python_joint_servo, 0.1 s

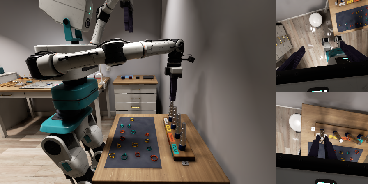R joints 99 2 -96 41 100 -93 33, 602 -58 156, 0 0 -100, 10 -100 0, 17. L joints 168 20 -130 70 155 -115 38, 340 180 514, 0 0 -100, 0 -100 0, 128. Torso joints 361. Base. Camera 511 -769 420, -12 94 -31, 99 12 -2
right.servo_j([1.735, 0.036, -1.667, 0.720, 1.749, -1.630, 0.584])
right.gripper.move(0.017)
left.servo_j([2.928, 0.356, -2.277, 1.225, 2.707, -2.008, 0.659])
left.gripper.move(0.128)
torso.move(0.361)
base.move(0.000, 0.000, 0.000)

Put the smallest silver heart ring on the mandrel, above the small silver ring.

right.servo_j([1.721, 0.042, -1.669, 0.732, 1.741, -1.617, 0.588])
right.gripper.move(0.000)
